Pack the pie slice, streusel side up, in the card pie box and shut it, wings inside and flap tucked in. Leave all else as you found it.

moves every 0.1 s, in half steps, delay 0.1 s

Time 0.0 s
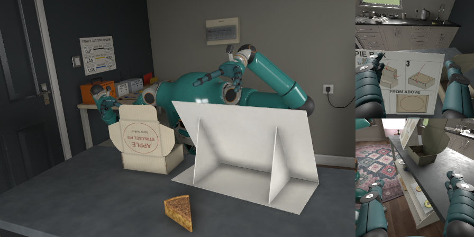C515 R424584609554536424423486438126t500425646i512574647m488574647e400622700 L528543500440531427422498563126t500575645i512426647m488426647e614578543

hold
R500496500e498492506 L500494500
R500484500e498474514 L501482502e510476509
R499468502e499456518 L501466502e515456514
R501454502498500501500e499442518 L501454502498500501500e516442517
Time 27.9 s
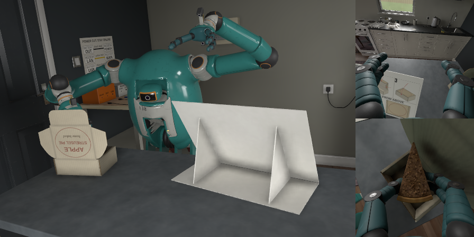C515 R402586534535584459424500435041t500470645i512526646m488531646e351560623 L509511506456532416411498546112t500566645i512436647m488436647e592532582

R499500502 Lt500488503i500510502m500510502
Lt500499500i500501500m500501500
Lt500493501i500506501m500506501
R501512498 Lt500503498i500496499m500496499
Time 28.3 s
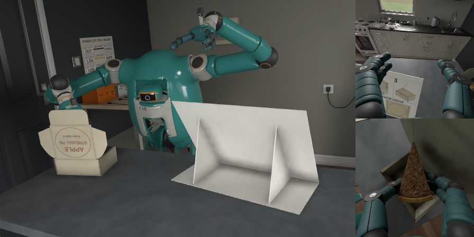C515 R402586534535584458424500435041t500470645i512526646m488531646e351560623 L509511506456532416411498546101t500560647i512442648m488442648e592532582

R500534494 Lt500495500i500505500m500505500
R498554491 Lt500501498i500500499m500500499
R499560489 Lt500498499i500502499m500502499
R498558491 Lt500498499i500502499m500502499
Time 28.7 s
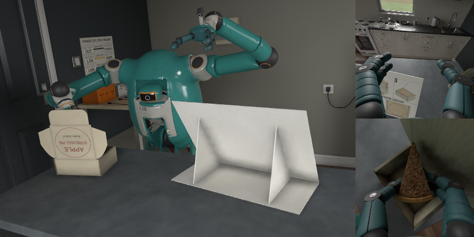C515 R402596532535584458424500435041t500470645i512526646m488531646e353565623 L509511506456532416411498546097t500558646i512444647m488444647e592532582

R500550494500498500500 Lt500498500i500500499m500500499
R499544498 Lt500489501i500508501m500508501
R498536499 Lt500498500i500503500m500503500
R500532500 Lt500498500i500505500m500505500
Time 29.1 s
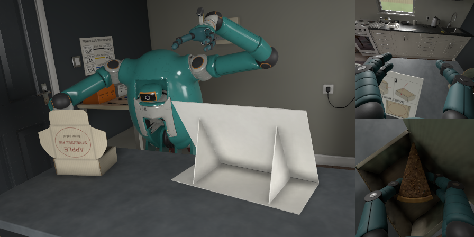C515 R401605531536584459424500435041t500470645i512526646m488531646e354569624 L509511506456532416411498546088t500552646i512447647m488447647e592532582

R500530500 Lt500501499i500504499m500504499
R500522500 Lt500499500i500504500m500504500
R500510500 Lt500498500
Lt500498500
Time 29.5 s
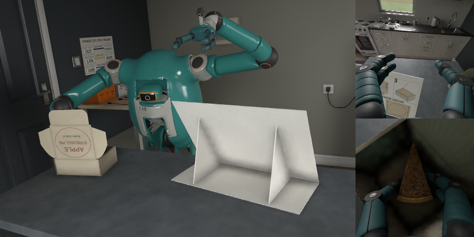C515 R401611531536584459424500435041t500470645i512526646m488531646e355572625 L509511506456532416411498546082t500551646i512452647m488452647e592532582

Lt500493500i500506500m500506500
Rt500503500i500499500m500497500 Lt500498500i500503500m500503500
Rt500500501i500499500m500499500 Lt500496500
Rt500498500i500502500m500502500 Lt500497500i500504500m500504500
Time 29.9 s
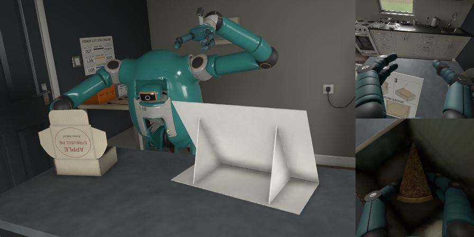C515 R401611531536584459424500435042t500470646i512527646m488531647e355572625 L509511506456532416411498546074t500547646i512456647m488456647e592532582

Rt500497500i500503500m500503500 Lt500486499i500511499m500511499
Rt500496499i500505500m500504500 Lt500499500i500502500m500502500
Rt500492499i500510500m500508500 Li500497500m500497500
Rt500493500m500506500 Lt500506500
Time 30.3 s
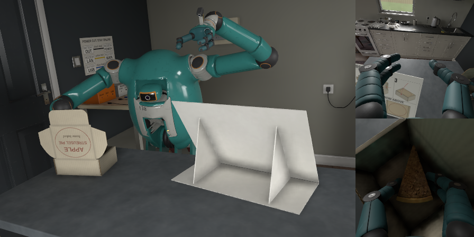C515 R401611531536584459424500435051t500465645i512531646m488535647e355572625 L509511506456532416411498546065t500542646i512460647m488460647e592532582

Rt500495500i500507500
hold
Ri500502501
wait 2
R500478500e494484498 L485508500509500505500
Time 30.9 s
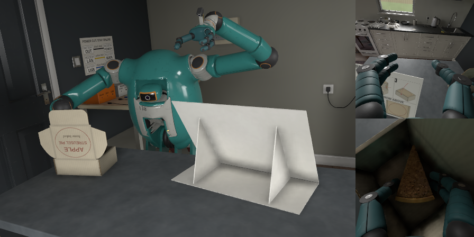C515 R401611531536584459424500435061t500460645i512539647m488539647e355572625 L509511506456532416411498546071t500545646i512457647m488457647e592532582

R500454500t500501500i500499500m500499500e491472495 L471516501518498511500t500499500i500501500m500501500
R499436502500502500500 L461520500525498515500t500496500i500503500m500503500
R497434503500506500500 L454526500531498516500t500498500i500502500m500502500
R489446511498518499500t500504500i500497500m500497500 L452526502533498517500t500496500i500503500m500503500
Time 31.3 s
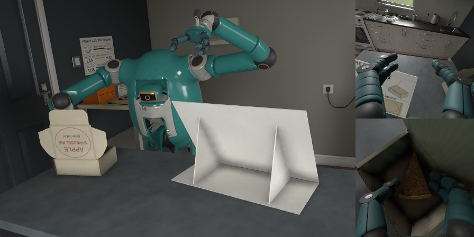C515 R401602531535584458424500435061t500461645i512538647m488538647e353567624 L504514506454538420411487544070t500544646i512457647m488457647e589532577

R483466518498528499500t500503500m500497500 L452526502531498516500t500499500i500501500m500501500
R479486523498534499500t500503500 L450526501531498516500
R479492523496536499500t500502500i500497500m500497500 L450526501531498516500t500499500i500501500m500501500
R479496523496536499500t500503500 L452528502531498516500
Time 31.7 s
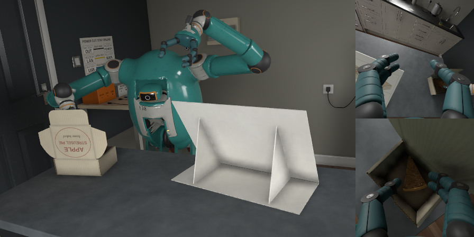C515 R397594535525583450412499453055t500464645i512536647m488536647e348564629 L492521507449552431414464536065t500542646i512459647m488459647e577535566

R479496523496534499500i500497500m500497500 L452528502531498516500
R480498522496534499500t500503500 L452526500533498517500t500496500i500503500m500503500
R479498523498536499500i500497500m500497500 L452528500533498517500t500499500i500502500m500502500
R479498523498536499500t500503499i500497499 L452528500531498516500t500496500i500503500m500503500
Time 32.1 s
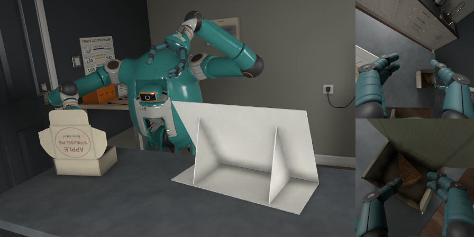C515 R393593540512581443403499478049t500467646i512533647m488533647e346565635 L482527508443560444419446524062t500539646i512461647m488461647e569538560

R480498522498534499500t500502500i500497500m500497500 L452528502531498516500t500499500i500501500m500501500
R480498522496534499500t500503500 L452526502531498516500i500501500m500501500
R480498522496534499500i500497500m500497500e495500509 L452528500531498516500t500499500
R480500522498534499500t500502500 L452530500531496516500t500500499i500501500m500501500
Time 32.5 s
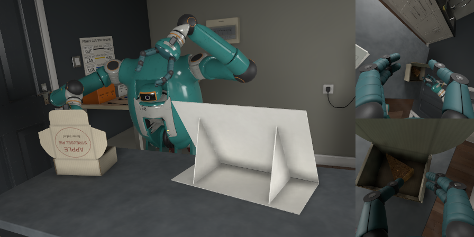C515 R388593545497580440400500504044t500469645i512530647m488531647e345566637 L471533508437565458426433508059t500538646i512462647m488462647e561542555

R483506518498532499500t500505499i500495499m500495499 L454530500530496518500t500499500
R487518509498522499500t500501500i500499500m500499500 L454528500530498518500t500496500i500503500m500503500
R492530500500512500500t500504499i500497499m500497499 L452528500531498516500t500499500
R493536494t500502500i500498500m500497500 L450528501531498516500t500495500i500504500m500504500
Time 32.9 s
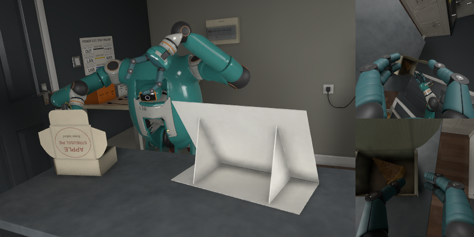C515 R384595548486579440403500523038t500473645i512527646m488527646e346569638 L461539509429564471435424490055t500536645i512463647m488463647e553548553

R496540493500502500500t500504500i500496500m500496500 L450530501531498516500t500499500i500502500m500502500
R498538491t500503501m500496501 L452530500531498516500t500500501
R500532492t500503501i500496501m500496501 L454530500530498518500t500499500
R499518496t500501500i500499500m500499500 L454530502530498518500t500501500i500501500m500501500
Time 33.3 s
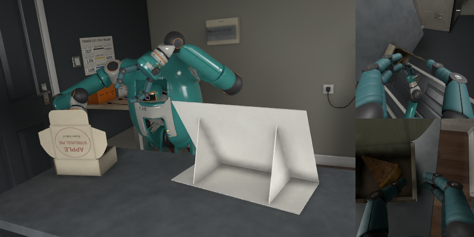C515 R383603546485579440403500525030t500476645i512524646m488524647e347573639 L450545509422561485445422471052t500534646i512466647m488466647e546554551

Rt500503499i500497499m500497499 L452530502533498517500t500499500
Rt500502500i500497500m500498500 L452528502531498516500i500502500m500502500
Rt500503500i500498500m500497500 L452530502531496516500i500501500m500501500
Rt500505499i500496499m500495499 L452532500531496516500t500496499i500503499m500503499
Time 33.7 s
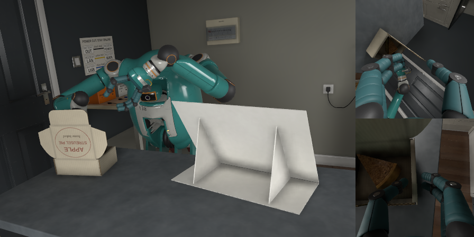C515 R383605546485579440403500525025t500479645i512521646m488521647e347573639 L440551510415552497455425452050t500534646i512467647m488467647e538560551

Rt500499500i500501500m500499500 L454530500531498516500t500498500i500502500m500502500
Rt500499500i500500501 L461526500525498515500t500496499i500503499m500503499
Ri500501501 L468518502520498511500t500501500i500501500m500501500
L483510502511498507500t500501500
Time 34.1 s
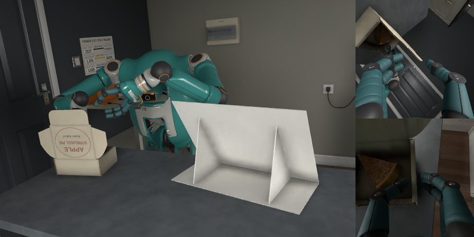C515 R383605546485579440403500525022t500480645i512520646m488519646e347573639 L431556510410543505463431437045t500531645i512469646m488469646e533565552

Rm500501500
L501500498500500500500
hold
L500500500
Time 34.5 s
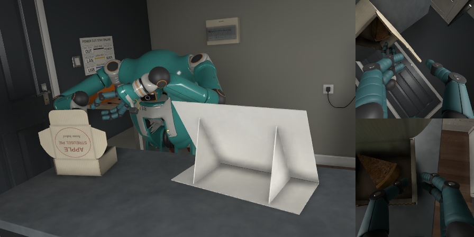C515 R383605546485579440403500525023t500479645i512520647m488520647e347573639 L429557511409540506466434433046t500532645i512469646m488469646e531567553

Rt500503501i500495500m500496500 L498502501
Rt500504501m500495500 L480506507
Ri500495500 L459512514
Rt500505500i500494500m500495500 L441516519
